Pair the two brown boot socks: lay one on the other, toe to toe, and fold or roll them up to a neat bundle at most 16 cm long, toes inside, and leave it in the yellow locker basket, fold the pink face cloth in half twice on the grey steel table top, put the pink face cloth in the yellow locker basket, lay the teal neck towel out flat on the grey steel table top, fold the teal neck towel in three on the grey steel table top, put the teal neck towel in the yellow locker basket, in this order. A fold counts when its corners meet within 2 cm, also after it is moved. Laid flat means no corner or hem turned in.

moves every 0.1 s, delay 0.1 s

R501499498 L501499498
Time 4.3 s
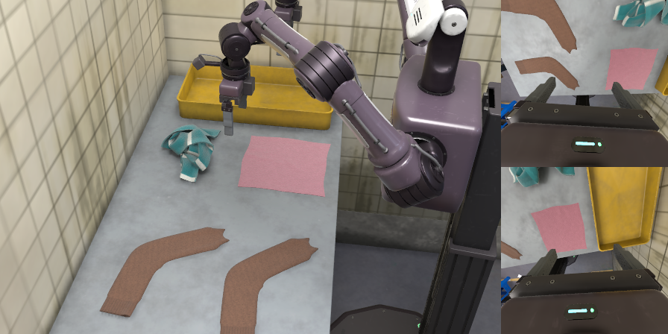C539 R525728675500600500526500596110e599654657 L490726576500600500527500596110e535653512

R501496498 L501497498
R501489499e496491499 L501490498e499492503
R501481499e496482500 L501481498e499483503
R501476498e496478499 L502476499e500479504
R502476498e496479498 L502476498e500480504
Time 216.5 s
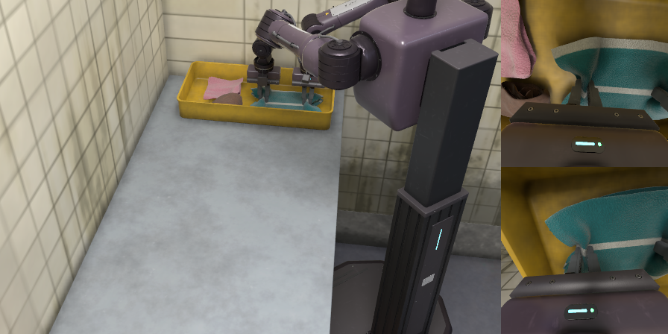C539 R549807715499600501401498515011e615701713 L511808721501600500599499485015e518704654

R516502497500500499540 L488500500500500501530
R510501498500500499527 L494499499
R505501499 L498499498
L500500497500500500500
R501500499500500500500
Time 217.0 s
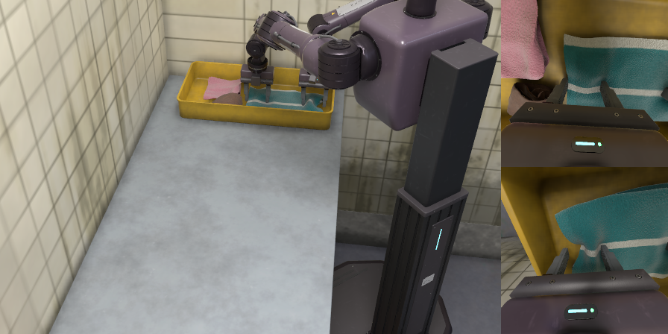C539 R555808714500600500401500515062e619701715 L506809722500600500599500485062e519705654

hold
hold
R501501499
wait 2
R500497499501500500495
R499493499501500501484
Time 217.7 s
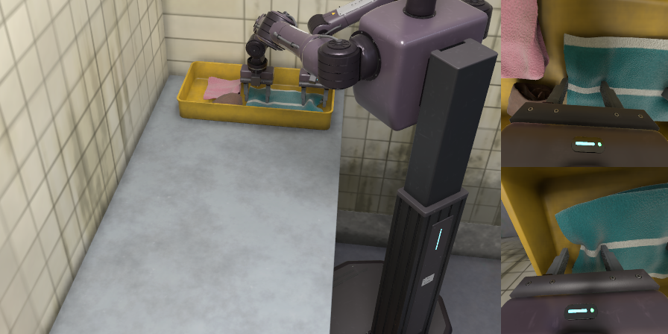C539 R555808714499600500401500515062e620701715 L506809722500600500599500485062e519705654

R498491499500500503500
R496491500500500504473
R494494501501500504500
R494498500501500503486
R495504499500500502500
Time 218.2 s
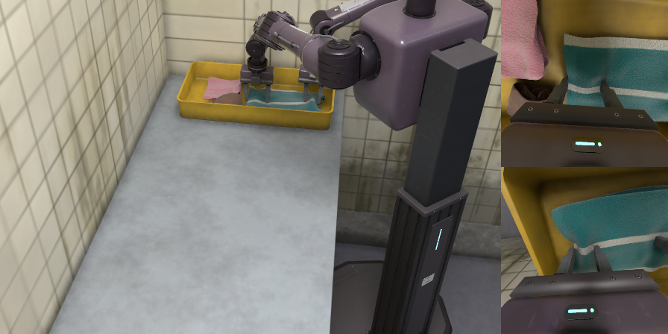C539 R553804715494600501401494515035e622699716 L506809722500600500599500485062e519705654

R497508499500500502500
R499509499
R500508500
R500505499
hold
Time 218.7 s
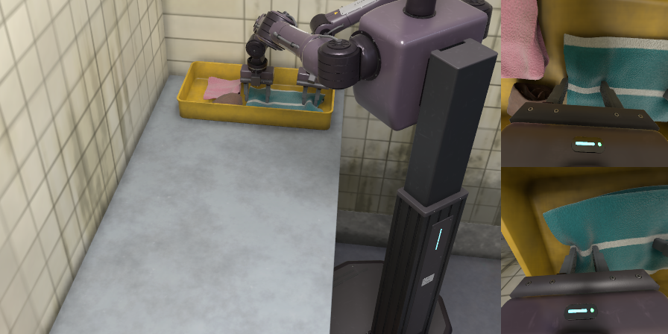C539 R551808715491600501402491515030e622702716 L506809722500600500599500485062e519705654

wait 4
R500501499500500500526 L500499498
R502501499
R505501498
R507501498
R508501498
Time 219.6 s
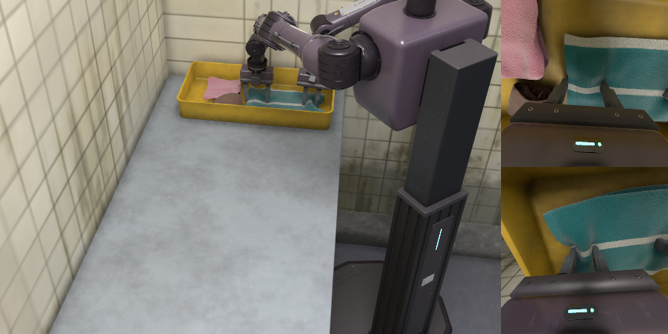C539 R552808715491600501402491515030e622702716 L506809722500600500599500485062e519706654

R507501498
R505501499
R504501499
hold
hold
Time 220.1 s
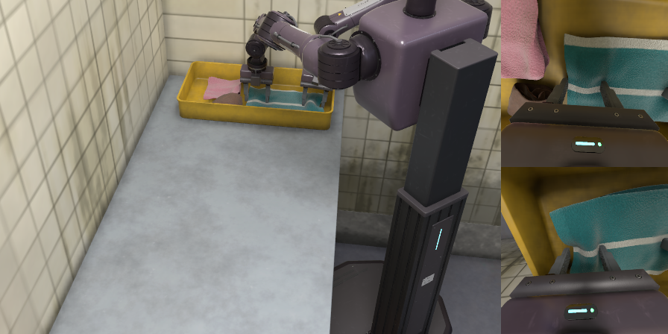C539 R554809714491600501402491515056e625702717 L506809722500600500599500485062e519706654

R501494499 L501493497
R501486499 L501485497
R501474499 L501474498
R501464499 L501464497
R500457499 L501457497
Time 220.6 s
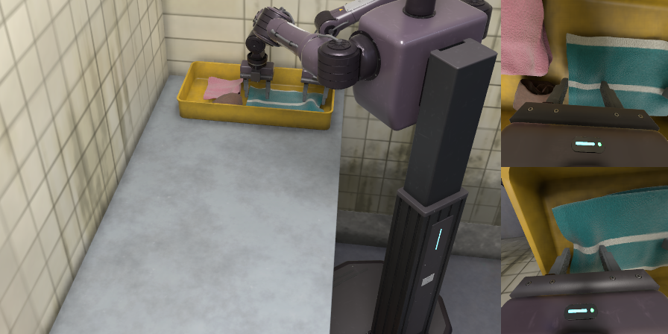C539 R555803714492600501402491515056e626699718 L506803722500600500599500485062e516701653

R501456499 L501456497
R501464499 L501464498
R500475499e500484499 L501475498
R500487499e499490499 L501487498
Re497499499
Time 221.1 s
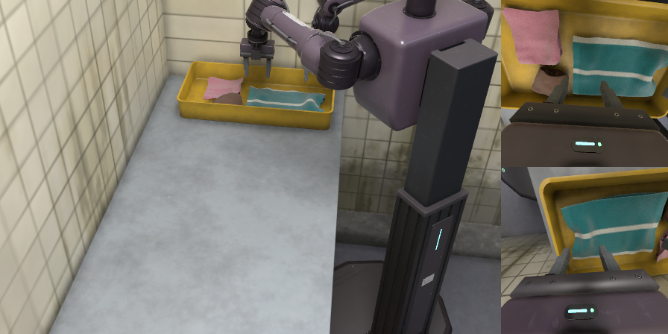C539 R555783714491600501402491515056e630688719 L506782722500600500599500485062e511688650

hold
hold
R501499499
hold
R501498499 L501499497
